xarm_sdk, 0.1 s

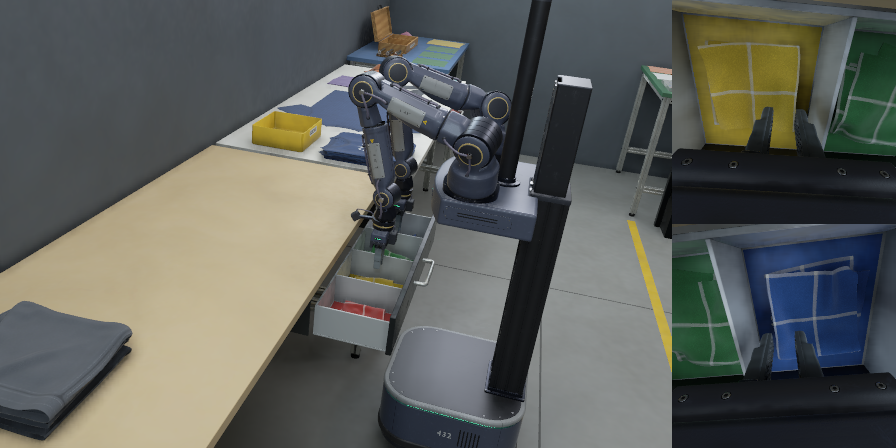R 296 -82 702, 0 0 -100, 0 -100 0, 23. L 295 189 701, 1 0 -100, 1 -100 0, 23. Base. Camera -33 1925 1633, 24 -88 -42, -95 -30 8
right.set_servo_cartesian([295.7, -81.7, 701.5, 179.9, -0.1, 0.1])
right.set_gripper_position(178)
left.set_servo_cartesian([294.5, 189.0, 700.7, -179.8, -0.4, 0.5])
left.set_gripper_position(177)
base.move(0.0, 0.0, 0.0)

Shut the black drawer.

right.set_servo_cartesian([295.9, -87.6, 717.0, 179.8, -0.2, 0.1])
right.set_gripper_position(239)
left.set_servo_cartesian([294.3, 194.0, 716.9, -179.9, -0.4, 0.5])
left.set_gripper_position(216)
base.move(0.2, 0.1, 0.0)
